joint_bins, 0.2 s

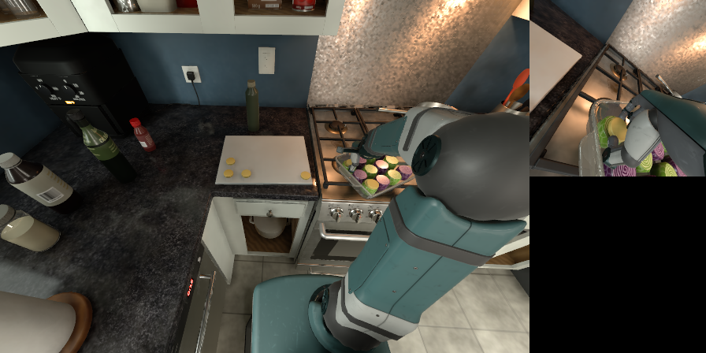R joints 20 9 122 13 0, 532 -154 996, 0 0 -100, 94 -34 0, 21, tips 17 22 106, 17 71 108, 6 45 64. Torso joints 592. Base. Head 0 50. Camera 17 173 1539, 64 0 -77, 0 -100 0

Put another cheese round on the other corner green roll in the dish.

128 129 128 128 128 56 128 126 129 128 131 129 128 128 128 128 128 128 128 128 128
